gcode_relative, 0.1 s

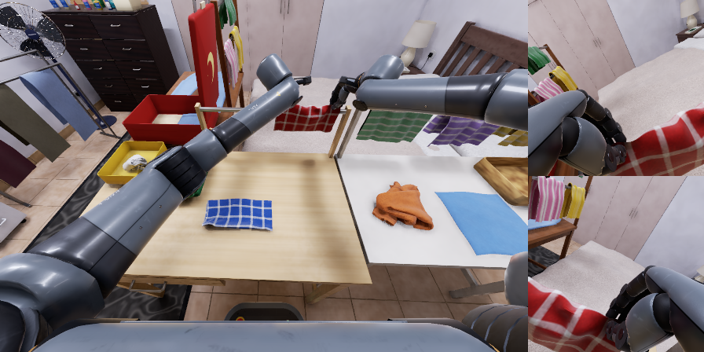R 775 -268 1046, 20 18 -96, 98 -8 19, 0, tips 17 41 121, 24 57 123, 6 58 123, -14 61 121. L 780 -82 1050, 21 -21 -96, -98 0 -21, 0, tips 17 -42 121, 24 -57 124, 6 -58 124, -14 -58 121. Base. Head 0 50. Camera 127 0 1400, 64 0 -77, 0 -100 0

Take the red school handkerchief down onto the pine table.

T1 G91 G1 X-0.7 Y0.0 Z2.7
T2 G91 G1 X0.1 Y0.4 Z1.2
